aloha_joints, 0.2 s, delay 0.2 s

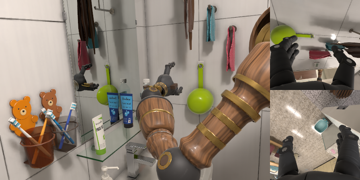R joints 8 107 91 -73 98 91, 425 -601 288, 0 0 -100, 0 100 0, 126, tips 0 -75 145, 23 74 147, 0 74 147, -23 74 147. L joints 4 43 110 -56 33 -68, 602 252 225, 67 -73 16, -8 14 99, 98, tips 0 59 145, 23 -57 147, 0 -57 147, -23 -57 147. Torso joints 929. Camera -292 684 390, 94 -26 -21, -28 -96 -7
[0.069, 0.755, 1.926, -0.978, 0.578, -1.179, 0.77, 0.000, 0.059, 0.145, 0.023, -0.057, 0.147, 0.000, -0.057, 0.147, -0.023, -0.057, 0.147, 0.142, 1.864, 1.597, -1.275, 1.705, 1.595, 1.00, 0.000, -0.075, 0.145, 0.023, 0.074, 0.147, 0.000, 0.074, 0.147, -0.023, 0.074, 0.147, 0.929]

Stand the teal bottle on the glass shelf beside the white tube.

[-0.001, 0.448, 1.984, -0.917, 0.298, -1.192, 0.78, 0.000, 0.059, 0.145, 0.023, -0.057, 0.147, 0.000, -0.057, 0.147, -0.023, -0.057, 0.147, 0.144, 1.861, 1.596, -1.276, 1.707, 1.595, 1.00, 0.000, -0.075, 0.145, 0.023, 0.074, 0.147, 0.000, 0.074, 0.147, -0.023, 0.074, 0.147, 0.929]
